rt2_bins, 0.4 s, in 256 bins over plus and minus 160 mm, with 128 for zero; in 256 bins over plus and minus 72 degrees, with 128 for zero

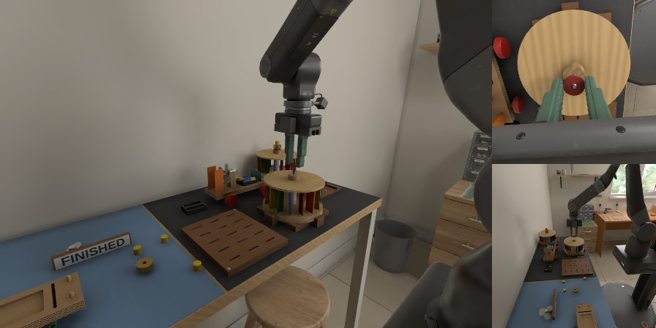R 492 -143 949, 0 0 -100, -100 -2 0, 25. Base. Camera 93 339 1117, 75 -60 -28, -63 -78 0

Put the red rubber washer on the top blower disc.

0 128 128 112 128 128 128 162 128 128 128
